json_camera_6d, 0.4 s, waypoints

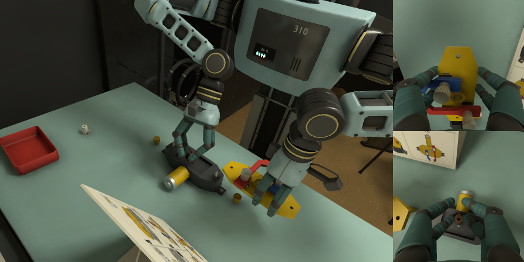R -17 54 611, -31 93 18, -90 -35 27, 11, tips 19 -14 131, 19 13 131, -19 14 131, -19 -14 131. L 167 140 537, -14 76 64, -65 42 -63, 63, tips 19 39 130, 19 -41 131, -19 -41 131, -19 39 131. Base. Camera 524, 12 -78 -62
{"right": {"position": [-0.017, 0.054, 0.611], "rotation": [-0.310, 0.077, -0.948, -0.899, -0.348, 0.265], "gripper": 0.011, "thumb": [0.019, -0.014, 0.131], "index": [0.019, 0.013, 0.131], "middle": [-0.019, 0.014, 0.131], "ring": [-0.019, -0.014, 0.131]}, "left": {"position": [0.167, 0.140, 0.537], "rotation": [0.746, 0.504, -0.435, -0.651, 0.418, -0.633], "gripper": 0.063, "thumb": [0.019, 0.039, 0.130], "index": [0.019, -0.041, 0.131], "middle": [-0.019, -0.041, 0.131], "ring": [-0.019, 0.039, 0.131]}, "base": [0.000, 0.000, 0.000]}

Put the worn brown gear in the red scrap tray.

{"right": {"position": [-0.063, 0.044, 0.610], "rotation": [-0.314, 0.064, -0.947, -0.896, -0.351, 0.273], "gripper": 0.011, "thumb": [0.019, -0.013, 0.131], "index": [0.019, 0.014, 0.132], "middle": [-0.019, 0.008, 0.129], "ring": [-0.019, -0.009, 0.129]}, "left": {"position": [0.167, 0.138, 0.536], "rotation": [0.746, 0.506, -0.433, -0.651, 0.418, -0.633], "gripper": 0.048, "thumb": [0.019, 0.017, 0.126], "index": [0.019, -0.004, 0.122], "middle": [-0.019, -0.003, 0.121], "ring": [-0.019, 0.004, 0.122]}, "base": [0.000, 0.000, 0.000]}
